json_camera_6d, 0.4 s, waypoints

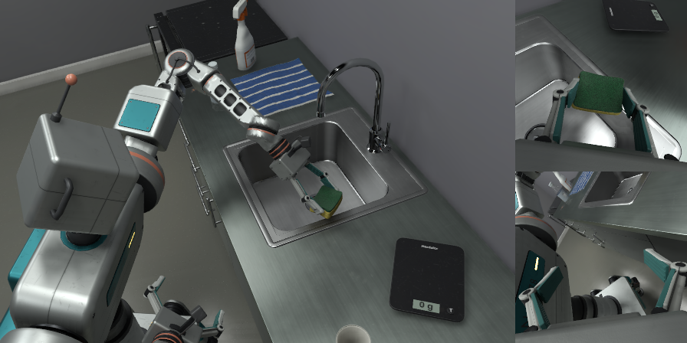R -153 288 1108, 11 -27 96, 86 51 5, 144. L 192 77 1378, 68 72 13, -56 62 -56, 78. Camera 1994, -11 -71 -69
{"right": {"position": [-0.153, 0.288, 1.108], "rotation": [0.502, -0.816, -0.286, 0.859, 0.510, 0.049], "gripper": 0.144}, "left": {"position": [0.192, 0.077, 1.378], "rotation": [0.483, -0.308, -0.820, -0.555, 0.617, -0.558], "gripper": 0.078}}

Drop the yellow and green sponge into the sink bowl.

{"right": {"position": [-0.153, 0.288, 1.108], "rotation": [0.502, -0.817, -0.285, 0.858, 0.511, 0.048], "gripper": 0.144}, "left": {"position": [0.221, 0.084, 1.483], "rotation": [0.557, -0.396, -0.730, -0.362, 0.675, -0.642], "gripper": 0.077}}
